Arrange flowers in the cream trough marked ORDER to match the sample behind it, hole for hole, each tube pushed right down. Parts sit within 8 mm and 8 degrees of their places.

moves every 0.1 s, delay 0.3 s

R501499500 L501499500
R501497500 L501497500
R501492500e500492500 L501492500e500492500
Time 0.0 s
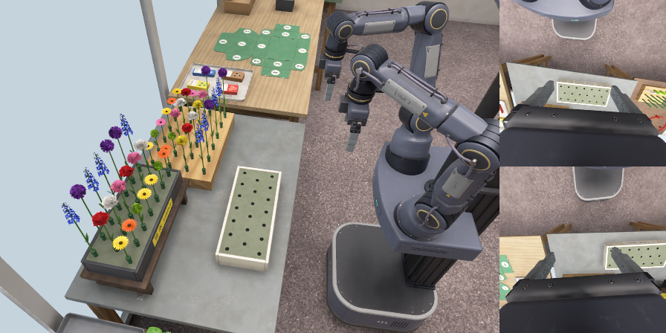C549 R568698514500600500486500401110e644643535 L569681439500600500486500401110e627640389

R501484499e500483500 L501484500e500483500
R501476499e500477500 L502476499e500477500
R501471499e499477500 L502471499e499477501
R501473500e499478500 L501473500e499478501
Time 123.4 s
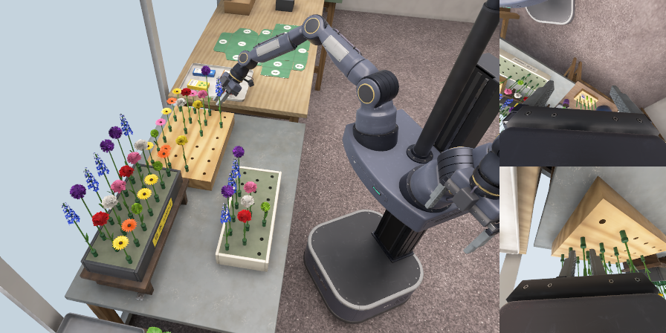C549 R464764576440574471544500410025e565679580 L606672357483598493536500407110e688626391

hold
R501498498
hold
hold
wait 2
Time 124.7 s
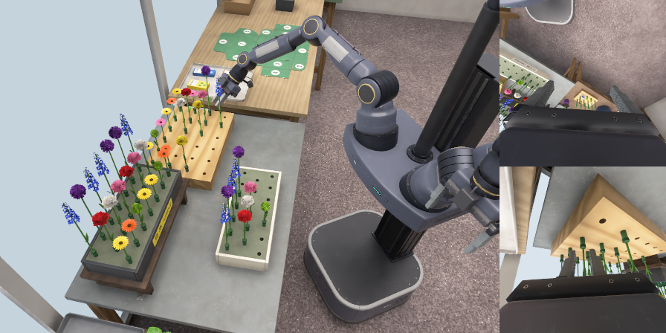C549 R461767574440574471544500410025e562682579 L606672357483598493536500407110e688626391

R492509496
R498503499
hold
hold
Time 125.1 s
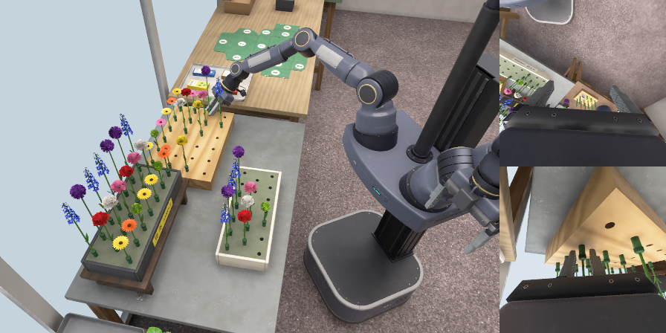C549 R455774572440574471544500410025e557689576 L606672357483598493536500407110e688626391

hold
hold
hold
R501499500500500500497
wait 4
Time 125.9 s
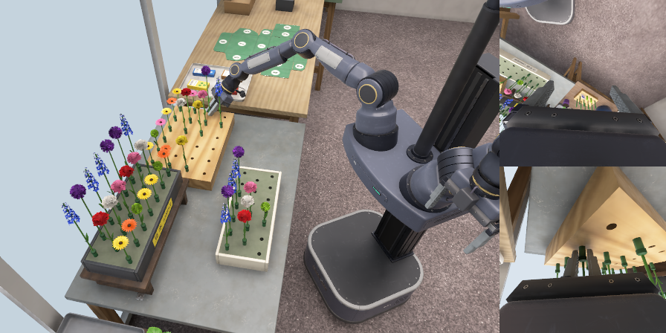C549 R455775571440574471544500410015e556690575 L606672357483598493536500407110e688626391

hold
R501494499
R501486499
R500476500
R501467500
R501468500
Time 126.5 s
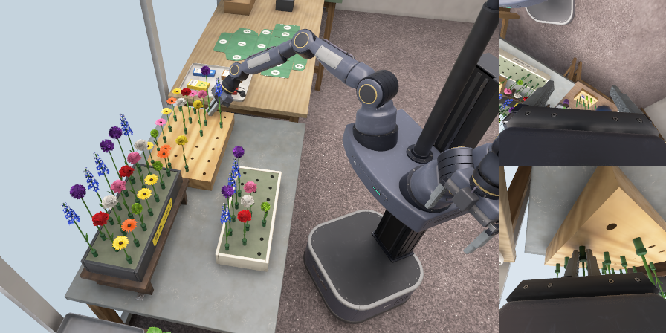C549 R455774571440575471544500410013e556690575 L606672357483598493536500407110e688626391

R501474500
R501484499
hold
hold
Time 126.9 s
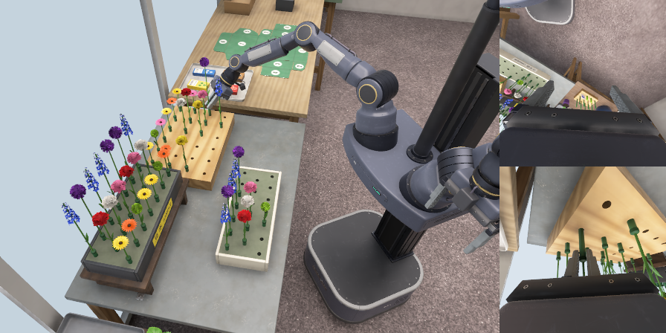C549 R455763571440575471544500410013e557682575 L606672357483598493536500407110e688626391

R501499500
hold
R502495500
R503489499
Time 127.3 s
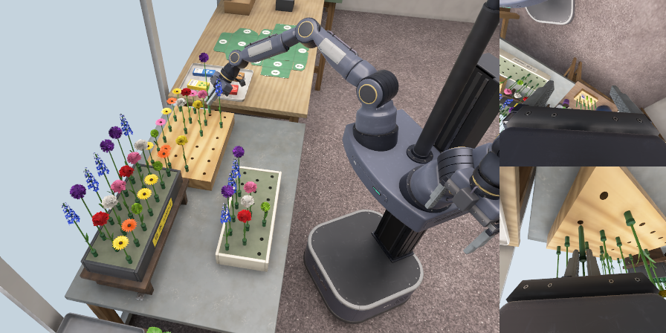C549 R455760571440575471544500410013e558679575 L606672357483598493536500407110e688626391

R512482496500498501500
R527479491500495501500
R541482484500492500500
R548487476500490500500
R548493467500489500500
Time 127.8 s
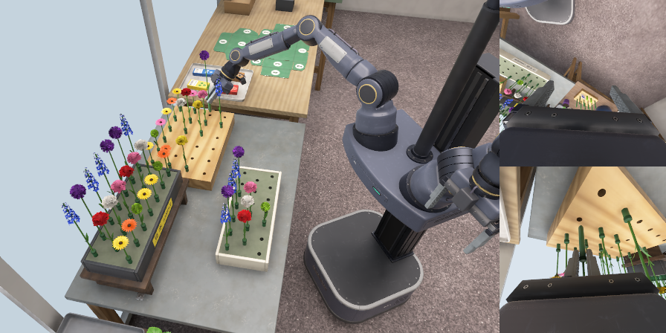C549 R457756571440574470545500410013e560675576 L606672357483598493536500407110e688626391

R541497460500488500500
R534498452500488500500
R526498447499489500500
R519498444499489499500
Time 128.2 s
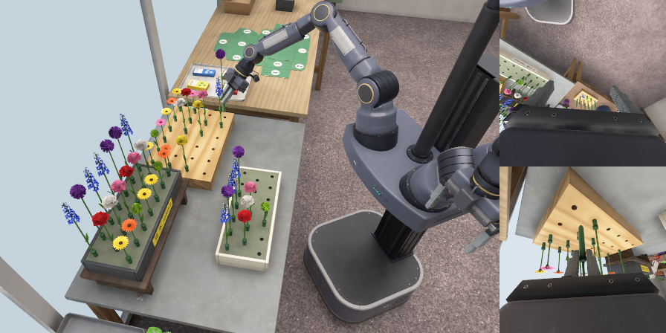C549 R474751562444574463555500417013e572664580 L606672357483598493536500407110e688626391

R514499443500489499500
R511499442500489500500
R509499441500490500500
R508499443500491500500
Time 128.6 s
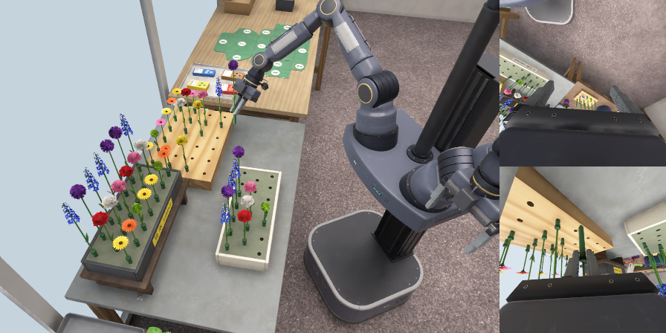C549 R485750541451574454568500426013e575659578 L606672357483598493536500407110e688626391

R507499442500491500500
R507499442500491500500
R507499441500490500500
R507500443500491500500
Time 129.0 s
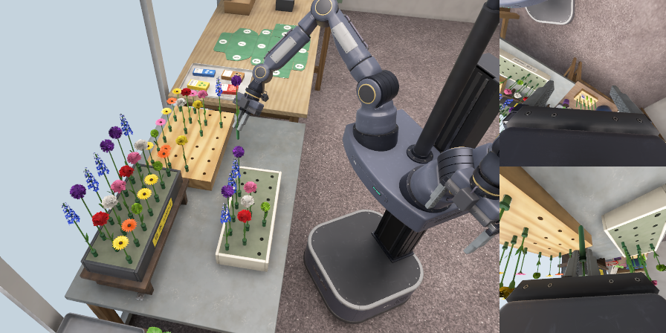C549 R488750517458574448578500437013e568656573 L606672357483598493536500407110e688626391

R507501443500492500500
R507504444499492500500
R506508448500492500500
R505512460500494500500
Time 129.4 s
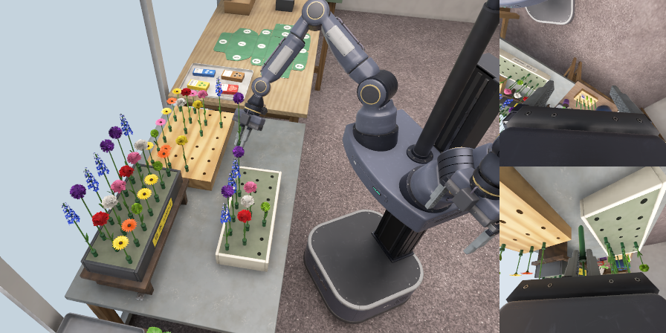C549 R491751493465574443585500448013e558655563 L606672357483598493536500407110e688626391

R503514476
R502511493
R501505499
hold
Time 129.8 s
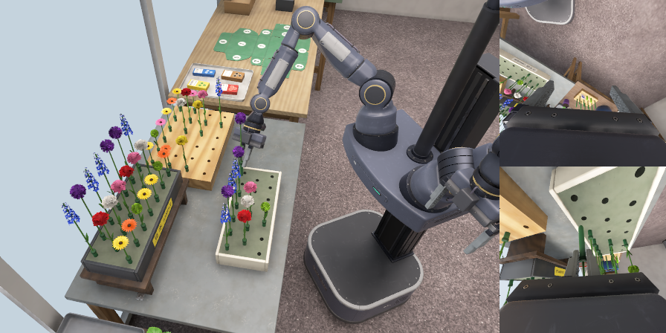C549 R493754472471574440590500457013e547658551 L606672357483598493536500407110e688626391

hold
hold
R501499500
R501499500500499500500
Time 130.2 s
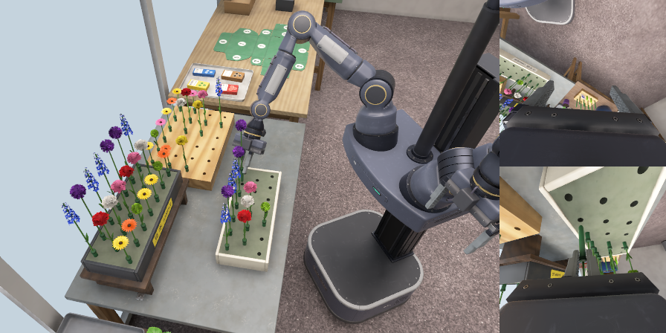C549 R493757470471574440590500457013e545660550 L606672357483598493536500407110e688626391

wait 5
R501499501
hold
hold
hold
R501503501
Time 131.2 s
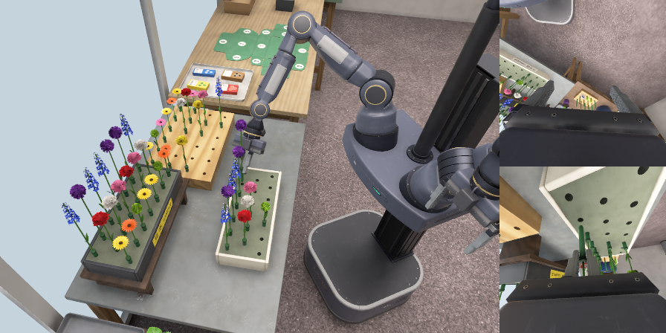C549 R493757470472574439591500458013e545660550 L606672357483598493536500407110e688626391

R501507501
R501514501
R501521500
R501526500
R501526500
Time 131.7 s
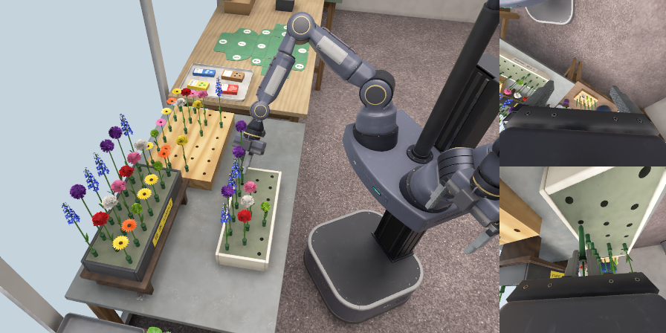C549 R493759470472574439591500458013e545661551 L606672357483598493536500407110e688626391

R501524501
R501520501
R501512501
R501506500500500501513
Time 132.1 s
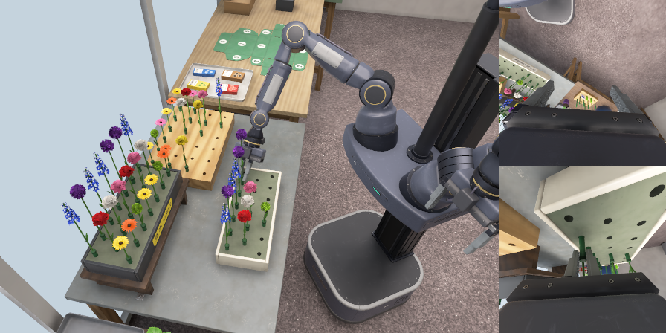C549 R493770470472574439591500458013e541669551 L606672357483598493536500407110e688626391

hold
R501501500
hold
hold
